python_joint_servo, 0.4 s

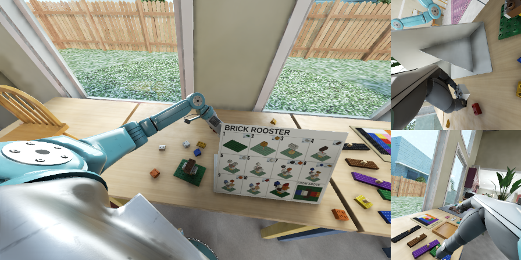R joints 31 13 13 128 -6 -78 41, 571 -394 313, 70 1 -71, 51 -70 50, 96, tips 15 -12 123, 21 106 124, 4 106 125. L joints 49 35 -33 83 82 -69 -97, 587 195 105, 52 -13 -85, 25 97 0, 14, tips 15 -27 124, 15 -67 125, 6 -44 69. Torso joints 251. Base. Head 36 46. Camera 156 47 584, 56 41 -72, 59 -81 0
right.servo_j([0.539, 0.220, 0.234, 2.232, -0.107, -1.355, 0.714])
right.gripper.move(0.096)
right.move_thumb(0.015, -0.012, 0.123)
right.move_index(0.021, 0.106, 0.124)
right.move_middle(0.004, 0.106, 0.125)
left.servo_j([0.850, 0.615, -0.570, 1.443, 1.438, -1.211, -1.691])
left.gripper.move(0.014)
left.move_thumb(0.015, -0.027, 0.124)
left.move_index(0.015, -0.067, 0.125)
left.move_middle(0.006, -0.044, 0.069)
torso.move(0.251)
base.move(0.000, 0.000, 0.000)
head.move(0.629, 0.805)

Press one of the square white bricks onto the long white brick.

left.servo_j([0.897, 0.636, -0.557, 1.497, 1.450, -1.265, -1.617])
left.gripper.move(0.000)
left.move_thumb(0.016, -0.044, 0.119)
left.move_index(0.017, -0.051, 0.120)
left.move_middle(0.006, -0.044, 0.066)
